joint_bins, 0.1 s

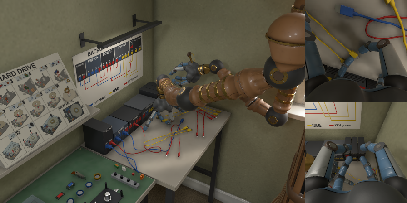R joints 52 0 -43 121 10 -55 126, 752 -308 248, 91 -1 -40, -29 -70 -65, 42, tips 0 -31 179, 31 0 179, 0 31 179, -31 0 179. L joints -8 54 -66 45 52 -78 26, 732 -147 3, -2 -6 -100, -93 37 -1, 28, tips 0 24 163, 146 0 157, 0 -24 163, -147 -1 157. Torso joints 456. Base. Camera -11 1209 1011, 45 -74 -49, -85 -52 0

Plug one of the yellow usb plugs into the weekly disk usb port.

128 128 128 128 128 128 128 56 128 128 128 128 128 128 128 128 128 128 128 128 127 128 129 125 128 129 127 35 128 128 128 128 128 128 127 129 128 128 128 128 128 128 128 128
